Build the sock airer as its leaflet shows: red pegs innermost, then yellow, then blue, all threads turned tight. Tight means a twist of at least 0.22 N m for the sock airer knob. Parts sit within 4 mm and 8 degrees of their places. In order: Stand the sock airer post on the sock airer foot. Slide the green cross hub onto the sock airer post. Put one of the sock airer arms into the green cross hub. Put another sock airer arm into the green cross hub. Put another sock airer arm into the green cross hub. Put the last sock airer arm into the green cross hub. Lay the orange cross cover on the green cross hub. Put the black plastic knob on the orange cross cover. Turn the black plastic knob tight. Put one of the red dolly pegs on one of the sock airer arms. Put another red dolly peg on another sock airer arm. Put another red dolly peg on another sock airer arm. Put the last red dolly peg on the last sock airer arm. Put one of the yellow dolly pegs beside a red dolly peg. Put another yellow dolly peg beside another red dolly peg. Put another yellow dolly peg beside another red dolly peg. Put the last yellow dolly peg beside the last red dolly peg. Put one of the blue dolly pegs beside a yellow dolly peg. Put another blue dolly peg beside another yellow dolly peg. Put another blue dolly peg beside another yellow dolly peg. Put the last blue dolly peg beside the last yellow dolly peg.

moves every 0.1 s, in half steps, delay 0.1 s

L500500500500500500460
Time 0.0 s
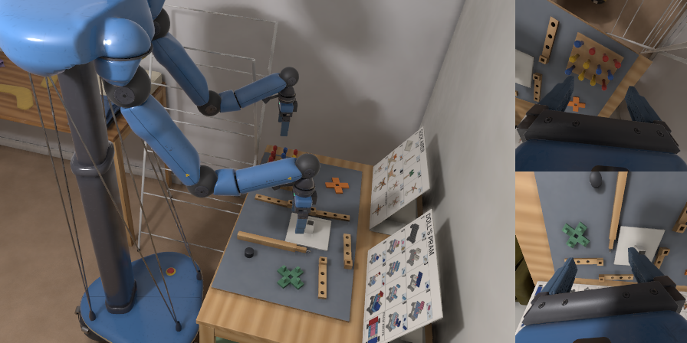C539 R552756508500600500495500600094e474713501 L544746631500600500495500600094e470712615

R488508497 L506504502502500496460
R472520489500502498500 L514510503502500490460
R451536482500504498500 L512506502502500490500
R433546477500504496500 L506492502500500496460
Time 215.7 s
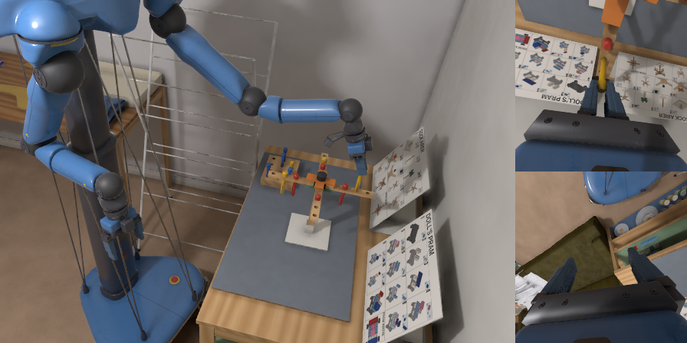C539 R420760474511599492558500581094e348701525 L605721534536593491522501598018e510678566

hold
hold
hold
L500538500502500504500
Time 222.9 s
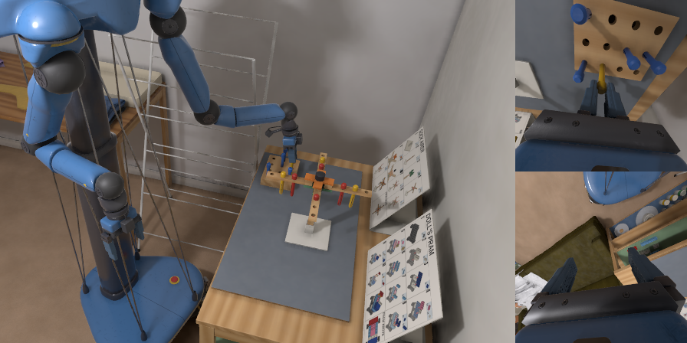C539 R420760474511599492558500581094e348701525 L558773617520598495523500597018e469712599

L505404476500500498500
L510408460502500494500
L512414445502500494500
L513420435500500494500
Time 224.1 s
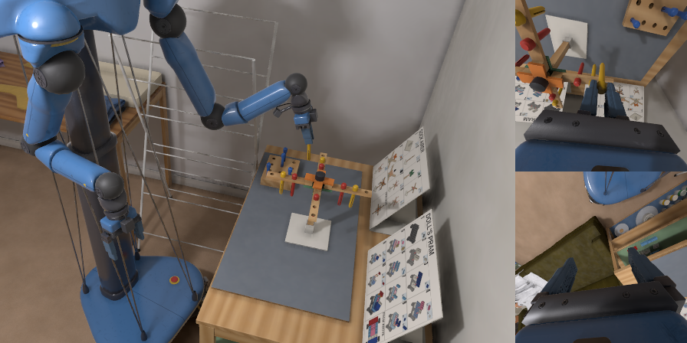C539 R420760474511599492558500581094e348701525 L565722577534594496523496597018e476709588

L516444413500500492500
L516448411498500492500
L516454409498500494500
L516462405
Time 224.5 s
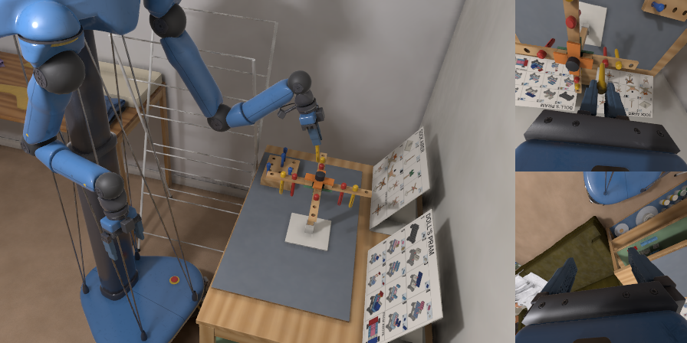C539 R420760474511599492558500581094e348701525 L568710558539592496522495597018e483705579

L512472401498500500500
L506484400496500502500
L498494398496502506500
L492500398497502512500
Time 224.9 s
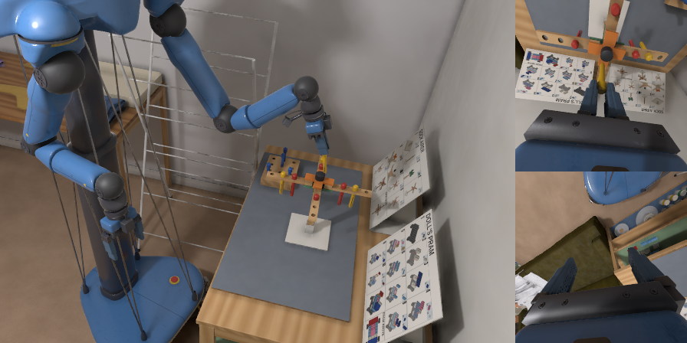C539 R420760474511599492558500581094e348701525 L570705536538592495522497597018e489699568

L486508402499500516500
L482518409501500518500
L481530431501500518500
L482536455501500514500
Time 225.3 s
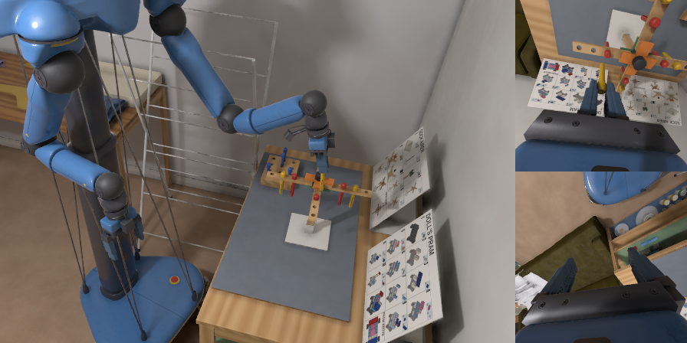C539 R420760474511599492558500581094e348701525 L568707517528596494523499597018e493691557

L489536476500500508500
L494530490500500504500
L498522498
L500516502
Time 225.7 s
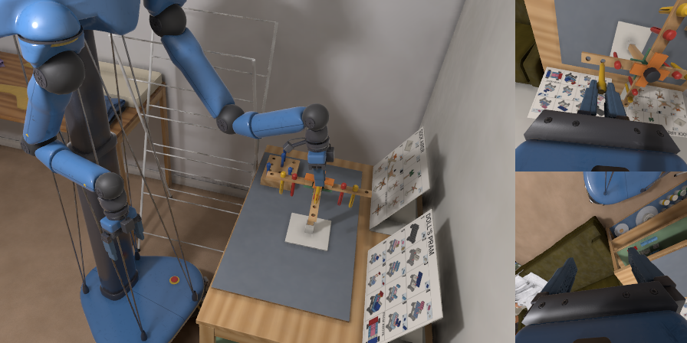C539 R420760474511599492558500581094e348701525 L565715510521598495522500597018e493690555

L500510502
L500506500
hold
hold
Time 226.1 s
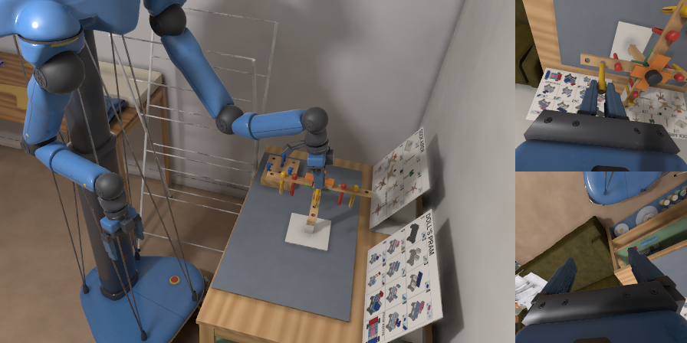C539 R420760474511599492558500581094e348701525 L565718510521598495522500597018e492691555

hold
L500504502
L500510500
L500512500
L500514498502500500500
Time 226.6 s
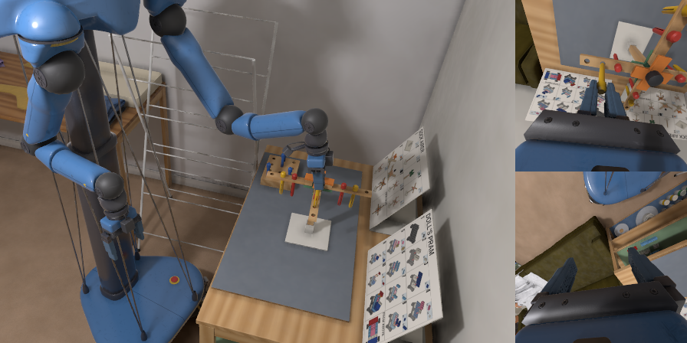C539 R420760474511599492558500581094e348701525 L565719510521598495522500597018e492691555

L500518494
L498518488504500500500
L498518492
L498516496
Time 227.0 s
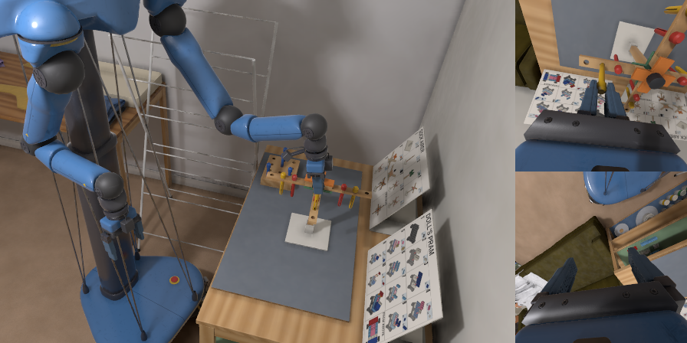C539 R420760474511599492558500581094e348701525 L565722509521598497522498597018e491691554

hold
hold
hold
hold
